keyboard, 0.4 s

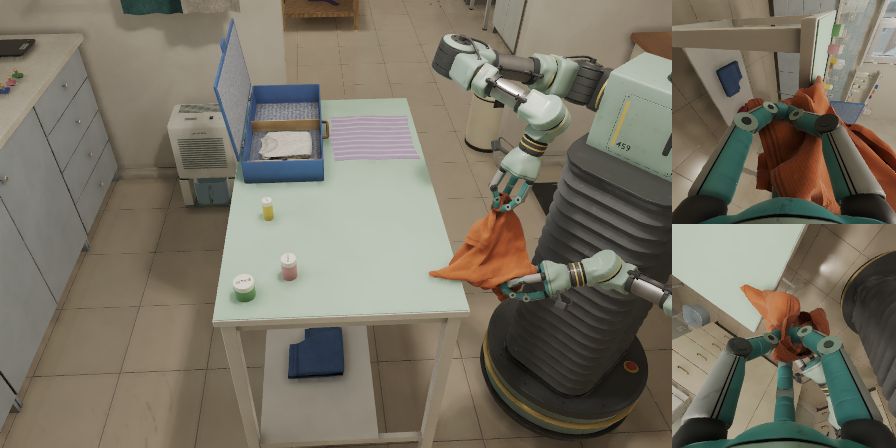R 401 840 1025, -30 94 -15, 95 31 2, 3, tips 0 -7 147, 11 5 148, -6 6 148. L 430 1027 925, -93 36 10, -36 -81 -47, 0, tips 0 7 147, 7 2 147, -5 -6 148. Base. Camera 1855, 0 66 75, 100 1 0

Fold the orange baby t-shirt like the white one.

R> a1 f22 w33 l2 z42 L> a1 r36 k1 e2 l4 z51
